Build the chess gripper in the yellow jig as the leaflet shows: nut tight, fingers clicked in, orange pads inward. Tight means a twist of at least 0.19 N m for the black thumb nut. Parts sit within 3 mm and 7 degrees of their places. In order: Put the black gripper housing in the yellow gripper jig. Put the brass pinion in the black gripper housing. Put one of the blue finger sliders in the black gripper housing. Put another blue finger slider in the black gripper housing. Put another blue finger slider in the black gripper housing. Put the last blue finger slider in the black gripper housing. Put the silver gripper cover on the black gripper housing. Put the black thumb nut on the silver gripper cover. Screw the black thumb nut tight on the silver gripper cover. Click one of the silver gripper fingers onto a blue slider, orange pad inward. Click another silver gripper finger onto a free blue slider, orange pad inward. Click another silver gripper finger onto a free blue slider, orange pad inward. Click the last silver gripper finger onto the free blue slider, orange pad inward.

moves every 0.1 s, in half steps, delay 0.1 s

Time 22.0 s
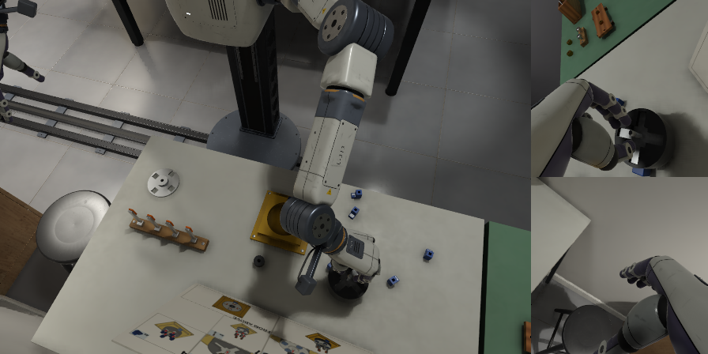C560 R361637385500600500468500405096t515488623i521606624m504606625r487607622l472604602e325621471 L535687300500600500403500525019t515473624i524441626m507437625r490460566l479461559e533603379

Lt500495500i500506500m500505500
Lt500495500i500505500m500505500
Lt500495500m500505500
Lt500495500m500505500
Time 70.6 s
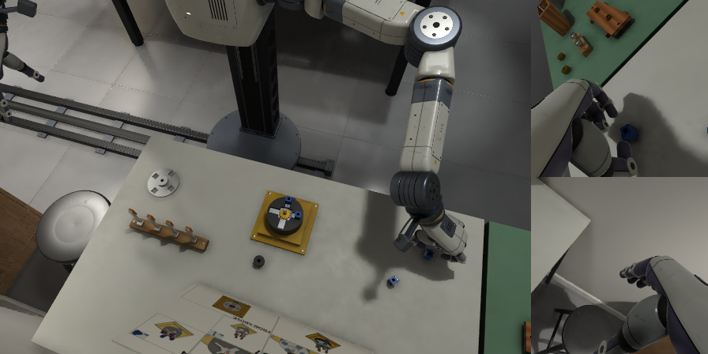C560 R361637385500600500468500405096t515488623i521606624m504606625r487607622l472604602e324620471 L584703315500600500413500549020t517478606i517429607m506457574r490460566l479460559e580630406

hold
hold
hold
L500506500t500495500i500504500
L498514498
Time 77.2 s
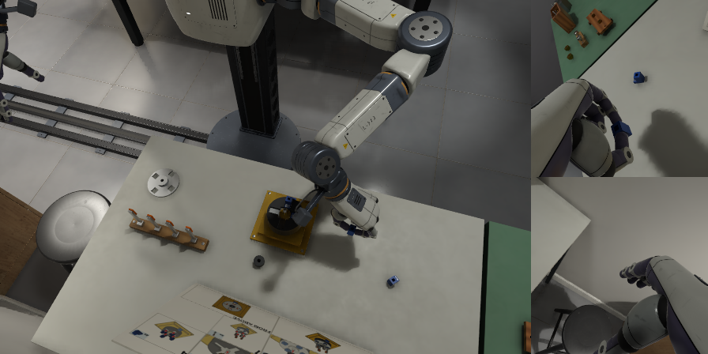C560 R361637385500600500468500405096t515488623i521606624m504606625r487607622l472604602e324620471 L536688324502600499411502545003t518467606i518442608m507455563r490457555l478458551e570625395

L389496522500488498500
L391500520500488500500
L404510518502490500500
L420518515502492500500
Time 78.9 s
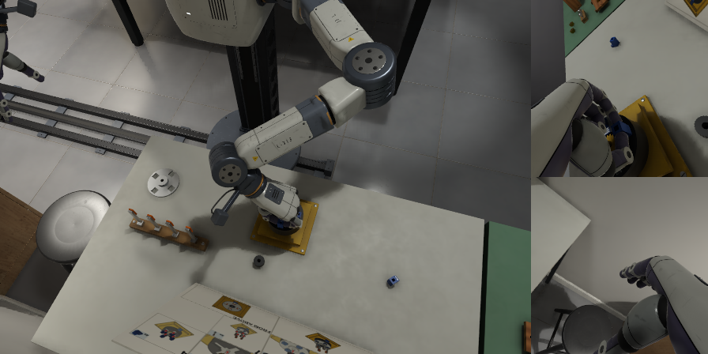C560 R361637385500600500468500405096t515488623i521606624m504606625r487607622l472604602e324621471 L499694331504600499406504533003t518467606i518442608m507455563r490457555l478458551e544627379

L500502500
L500502500
hold
hold
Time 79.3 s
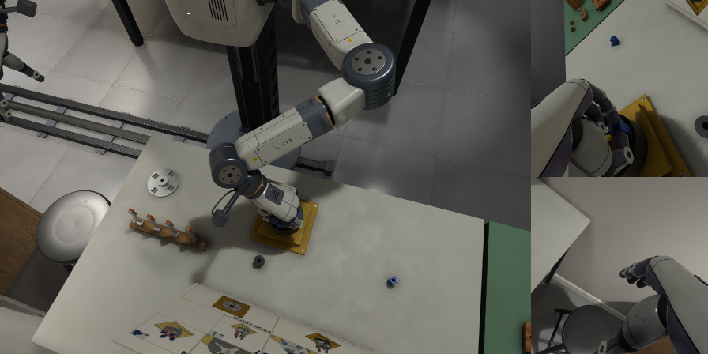C560 R361637385500600500468500405096t515488623i521606624m504606625r487607622l472604602e324621471 L499694331504600499405504532003t518467606i518442608m507455563r490457555l478458551e544628379

L500504500
L500508500
L500508500
hold
L500502500
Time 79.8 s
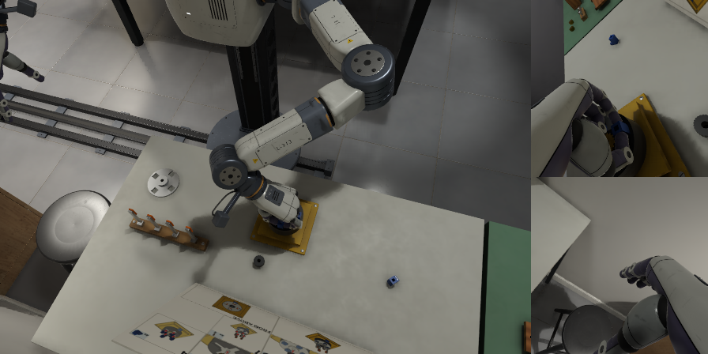C560 R361637385500600500468500405096t515488623i521606624m504606625r487607622l472604602e324621471 L499696331504600499405504532003t518467606i518442608m507455563r490457555l478458551e543628379

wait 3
L500502500t500498499i501504498
Lt500501500i500501500
Lt500502500i500498500
L500498500t500505500i499496500
L502484498500502500500t499510500i498488499m500501503r500501502l500501501
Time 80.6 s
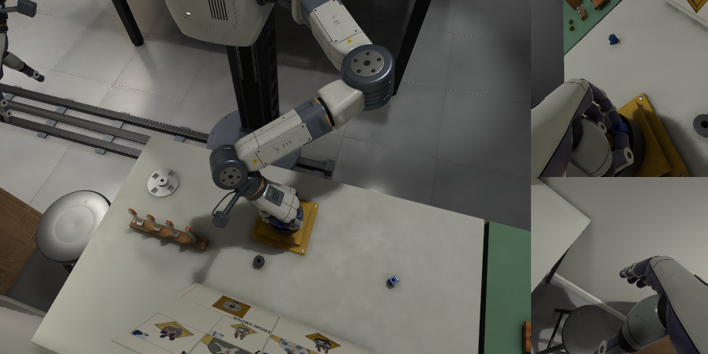C560 R361637385500600500468500405096t515488623i521606624m504606625r487607622l472604602e324620471 L499696331504600499405504532004t518468606i518442609m507455563r490457555l478458551e543628379

L509470495500504500500t499511501i499487499m500500506r500504503l501503503
L530466485500510500500t499505500i499492499m500502507r500501505l500501504
L555470472500518502500m499500506r500501504l500501503
L579480460500526502500m499500505r500500507l501501506
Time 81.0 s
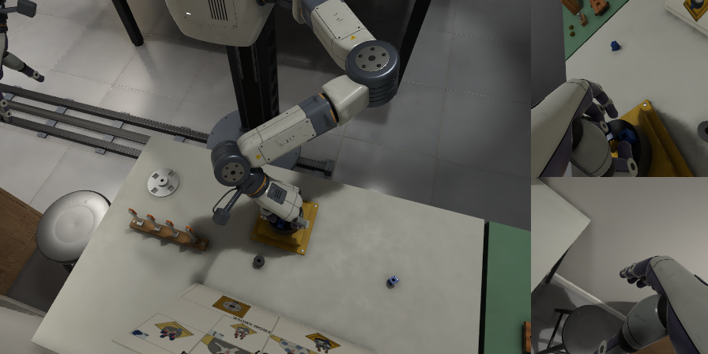C560 R361637385500600500468500405096t515488623i521606624m504606625r487607622l472604602e324621471 L502691330504600499407504536021t517479607i517429608m507456569r490460559l478460553e546626380

L594490452500532502500r500501505e572488540
L600498449502534502500m500500502r500500504e570488544
L600504449500534502500
L600512449500534502500
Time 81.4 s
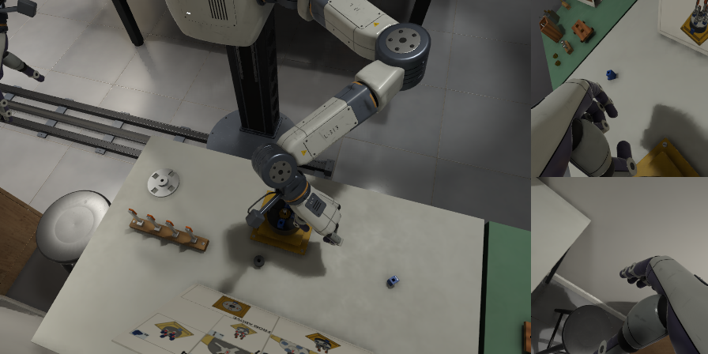C560 R362637385500600500468500405096t515488623i521606624m504606625r487607622l472604602e324620471 L521688320502600499417502556020t517478606i517429607m506456573r490460565l479461559e561624388

L600518449500532502500
L600522449500532500500
L596526450500532500500
L590534453500532502500e520510518
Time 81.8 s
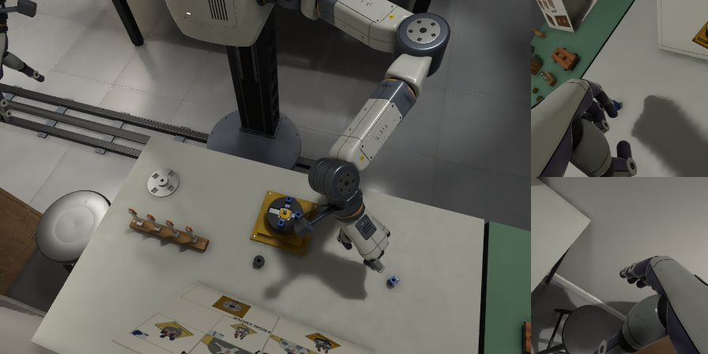C560 R361637385500600500468500405096t515488623i521606624m504606625r487607622l472604602e324621471 L543692309501600500433501574020t517477606i517429607m506457574r490460566l479461559e571626396

L583540459500528502500e509510507
L560544470498520502500e500514498
L534542482498512500500e496514496
L513526491
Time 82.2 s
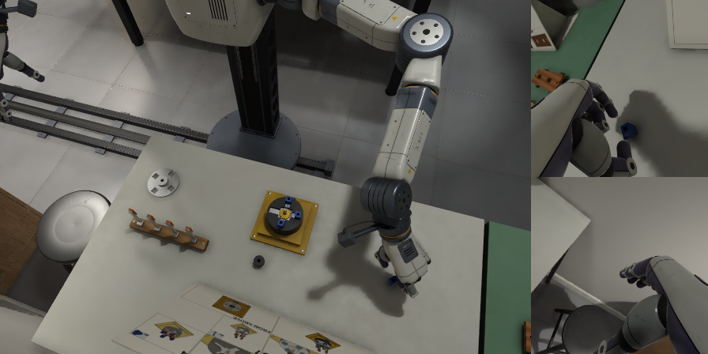C560 R361637385500600500468500405096t515488623i521606624m504606625r487607622l472604602e324621471 L559698301500600501448499585020t517477606i517429607m506457574r490460566l479461559e573629398

hold
hold
hold
L500508500t501495500i501505500
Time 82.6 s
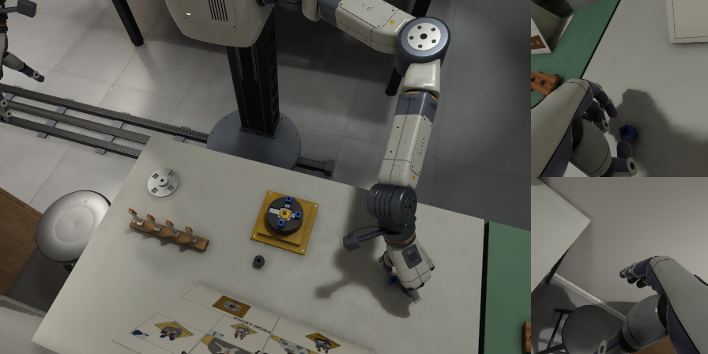C560 R361637385500600500468500405096t515488623i521606624m504606625r487607622l472604602e325621471 L561703300500600500451500587020t517477606i517429607m506457574r490460566l479461559e573630398

L500514500
L498518500i500505500
L498516500t500498500i500505500
L500514500
